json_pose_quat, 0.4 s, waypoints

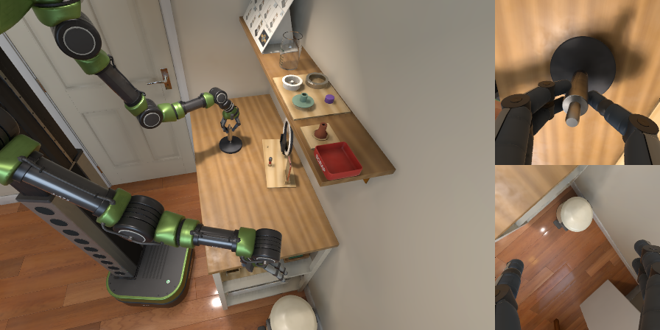R 691 -275 1034, 30 -4 -95, 90 -31 29, 126, tips 0 -75 146, 12 74 147, -12 74 147. L 504 509 949, -9 -2 -100, 96 25 -9, 17, tips 0 19 145, 12 -16 147, -12 -16 147. Base. Camera 639 -552 1917, -2 64 -77, 100 5 1
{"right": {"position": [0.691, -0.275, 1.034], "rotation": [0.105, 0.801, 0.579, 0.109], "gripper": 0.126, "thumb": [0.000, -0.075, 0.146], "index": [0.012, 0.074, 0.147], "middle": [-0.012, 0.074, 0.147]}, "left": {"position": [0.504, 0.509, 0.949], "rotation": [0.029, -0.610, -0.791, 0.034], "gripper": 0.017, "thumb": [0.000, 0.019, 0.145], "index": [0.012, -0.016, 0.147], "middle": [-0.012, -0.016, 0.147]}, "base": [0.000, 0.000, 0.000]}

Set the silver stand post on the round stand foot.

{"left": {"position": [0.505, 0.508, 0.945], "rotation": [0.020, -0.612, -0.790, 0.036], "gripper": 0.003, "thumb": [0.000, 0.004, 0.140], "index": [0.012, -0.004, 0.142], "middle": [-0.012, -0.002, 0.142]}}
